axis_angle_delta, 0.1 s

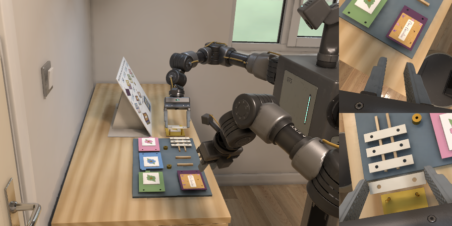R 475 -325 884, 3 53 -85, 100 -6 0, 84. L 482 179 976, 14 -55 -82, -97 -26 1, 28. Base. Camera 747 1015 1483, -16 -91 -37, -99 16 4

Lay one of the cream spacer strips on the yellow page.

right position: 0.1 -2.9 -0.5; rotation: 0.01 0.02 -1.00 0.5; gripper: 7.9
left position: 0.0 0.0 0.0; rotation: 0.25 -0.21 -0.94 0.1
base: 0.0 0.0 0.0
